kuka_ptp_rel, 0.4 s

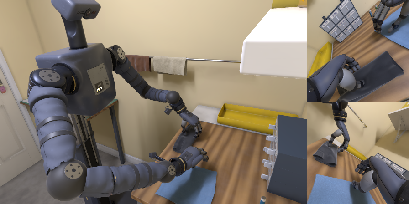R joints 55 41 -93 87 21 10 40, 551 -41 176, 29 50 -82, 41 71 57, 29, tips 14 25 124, 21 69 125, 4 69 125, -13 70 122, -27 71 110. L joints 18 31 -36 112 18 -74 32, 499 149 170, -2 0 -100, -98 21 2, 38, tips 15 -21 125, 21 -73 125, 4 -73 126, -13 -74 122, -27 -75 110. Torso joints 830. Base. Camera 608 -653 768, -32 84 -44, 95 31 -8

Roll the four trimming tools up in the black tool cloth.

R: PTP_REL {A1 0.10, A2 -0.09, A3 -0.14, A4 -0.25, A5 0.02, A6 0.17, A7 0.11}
R: GRIP(29.3)
L: PTP_REL {A1 -7.01, A2 2.30, A3 1.31, A4 4.38, A5 -8.17, A6 10.06, A7 3.25}
L: GRIP(27.9)
L: SET_thumb({thumb_x 0.3, thumb_y -7.8, thumb_z -1.2})
L: SET_index({index_x 0.0, index_y 3.0, index_z 0.0})
L: SET_middle({middle_x 0.0, middle_y 3.0, middle_z -1.0})
L: SET_ring({ring_x 0.0, ring_y 7.0, ring_z 0.1})
L: SET_little({little_x -0.1, little_y 6.4, little_z 0.0})
